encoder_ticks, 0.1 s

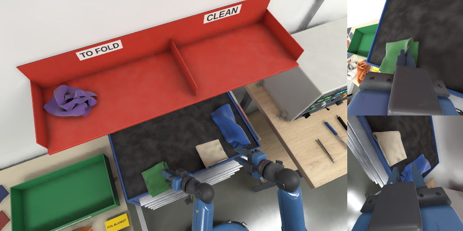R joints 2 -2 134 15 -85 -82, 522 -171 119, 71 24 -66, 70 -18 69, 36. L joints -27 7 102 -48 -80 14, 582 140 33, 68 48 -56, 9 -81 -58, 5. Torso joints 740. Base. Camera 390 156 991, 42 -14 -90, -37 -93 -2
2067,2023,3578,2219,1076,1115,36,1737,2133,3206,1500,1138,2210,5,740,0,0,2048

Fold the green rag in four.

2067,2023,3578,2219,1076,1115,36,1737,2133,3206,1499,1139,2210,3,740,0,0,2048
